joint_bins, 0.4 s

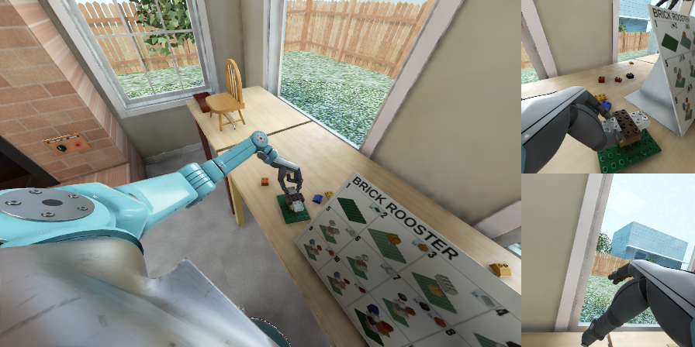R joints 31 13 13 128 -6 -78 41, 571 -393 313, 70 1 -71, 51 -70 50, 96, tips 15 -12 123, 21 106 124, 4 106 125. L joints 52 26 -25 54 87 -80 -30, 555 192 70, -41 -48 -77, -75 66 -1, 14, tips 15 -27 124, 15 -68 125, 7 -44 63. Torso joints 251. Base. Head 36 46. Camera 156 47 584, 56 41 -72, 59 -81 0

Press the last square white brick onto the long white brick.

128 128 128 128 128 128 128 255 128 128 128 128 128 128 128 128 128 131 127 128 126 128 126 127 0 128 128 128 128 128 128 128 128 128 128 128 128 128 128 128
